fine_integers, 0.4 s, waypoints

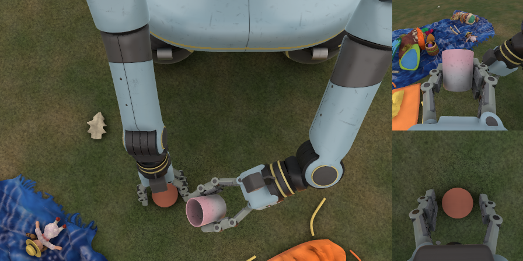R 499 -174 15, 41 9 -91, 22 -98 0, 77. L 540 -90 181, 34 -86 -37, -94 -32 -13, 46. Camera 560 -99 888, -24 0 -97, 0 100 0
49937,-17356,1458,-30039,-3326,-6621,7747,53966,-9017,18089,17452,-13743,12999,4563

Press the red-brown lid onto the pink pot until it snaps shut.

49848,-17298,1310,-30077,-3348,-6612,4854,53963,-9043,18051,17494,-13829,12956,3620
